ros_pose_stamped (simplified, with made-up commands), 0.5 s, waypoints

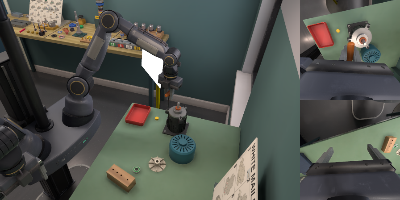R 318 -289 1082, 0 0 -100, 0 100 0, 110. L 443 416 1034, -1 0 -100, 100 -5 -1, 15. Camera 841 -414 1751, -41 66 -63, 85 52 0
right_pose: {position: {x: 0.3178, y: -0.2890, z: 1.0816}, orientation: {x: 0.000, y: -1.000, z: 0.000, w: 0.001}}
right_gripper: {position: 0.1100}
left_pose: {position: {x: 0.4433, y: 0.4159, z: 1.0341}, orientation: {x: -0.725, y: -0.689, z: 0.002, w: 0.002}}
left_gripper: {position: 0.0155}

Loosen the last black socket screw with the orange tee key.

right_pose: {position: {x: 0.3180, y: -0.2892, z: 1.0816}, orientation: {x: 0.000, y: -1.000, z: 0.000, w: 0.001}}
left_pose: {position: {x: 0.4437, y: 0.4154, z: 1.0334}, orientation: {x: -0.211, y: -0.977, z: 0.003, w: 0.003}}
left_gripper: {position: 0.0000}
